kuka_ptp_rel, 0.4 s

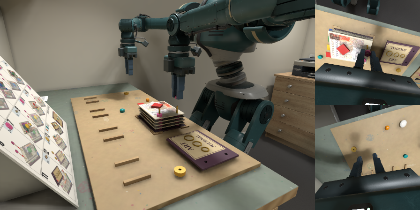R joints 95 66 -100 125 -92 85 -121, 367 -258 943, 1 0 -100, 0 100 0, 30. L joints 91 44 -99 128 -95 83 -96, 336 135 925, 0 0 -100, 1 100 0, 17. Torso joints 395. Base. Camera 664 649 1097, -42 -85 -32, -90 45 -1

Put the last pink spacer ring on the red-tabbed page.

L: PTP_REL {A1 -1.27, A2 -0.16, A3 -0.86, A4 -0.36, A5 -1.76, A6 -0.84, A7 0.03}
L: GRIP(11.4)
